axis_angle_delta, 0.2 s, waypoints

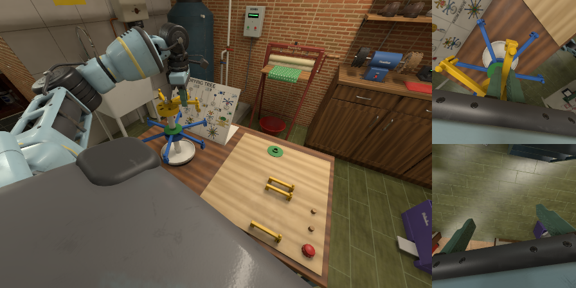R 367 -403 1197, 1 1 -100, 86 51 1, 110. L 460 494 1123, 1 -1 -100, -79 -61 -1, 11. Base. Head 39 44. Camera 107 52 1424, 56 46 -69, 63 -78 0

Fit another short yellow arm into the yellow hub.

right position: 0.0 0.0 0.0
left position: 0.0 0.0 -0.6; gripper: 0.0
head: -0.1 -0.1
